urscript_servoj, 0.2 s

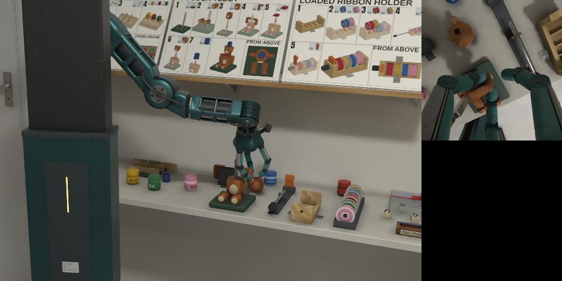R joints 95 34 52 50 -93 67, 149 -499 107, 20 -16 -97, -96 -24 -16, 27, tips 0 -20 152, 23 13 152, -16 10 154. Torso joints 758. Base. Camera -1573 -461 641, 97 6 -24, 6 -100 2
servoj([1.6628, 0.6006, 0.9029, 0.8677, -1.6267, 1.1681])
rq_move(208)
set_thumb([0.000, -0.020, 0.152])
set_index([0.023, 0.013, 0.152])
set_middle([-0.016, 0.010, 0.154])
set_torso([0.758])
set_base([0.000, 0.000, 0.0000])

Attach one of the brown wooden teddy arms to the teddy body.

servoj([1.6715, 0.6020, 0.8577, 0.8705, -1.6118, 1.1378])
rq_move(234)
set_thumb([0.000, -0.016, 0.151])
set_index([0.023, 0.014, 0.152])
set_middle([-0.012, 0.007, 0.152])
